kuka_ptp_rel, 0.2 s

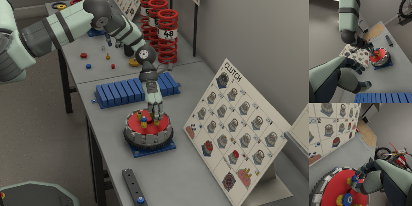R joints 115 1 26 81 71 -26 71, 515 -262 121, 0 -1 -100, -13 -99 1, 19, tips 14 23 105, 20 55 106, 5 54 104, -9 36 47. L joints 139 28 30 117 -6 -11 -54, 457 31 253, -5 -26 -97, -51 84 -20, 29, tips 13 -18 105, 20 -60 105, 5 -60 106, -8 -34 55. Torso joints 700. Base. Camera 95 -1469 1054, 27 78 -57, 94 -33 -1

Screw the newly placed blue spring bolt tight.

R: PTP_REL {A1 1.37, A2 0.62, A3 0.09, A4 2.81, A5 -1.39, A6 2.36, A7 -1.27}
R: GRIP(21.7)
R: SET_thumb({thumb_x -0.3, thumb_y -3.3, thumb_z -0.7})
R: SET_index({index_x 0.1, index_y 2.7, index_z -0.1})
R: SET_middle({middle_x 0.0, middle_y 3.0, middle_z 0.1})
L: PTP_REL {A1 0.03, A2 0.00, A3 0.00, A4 0.05, A5 0.01, A6 0.04, A7 0.00}
L: GRIP(29.0)
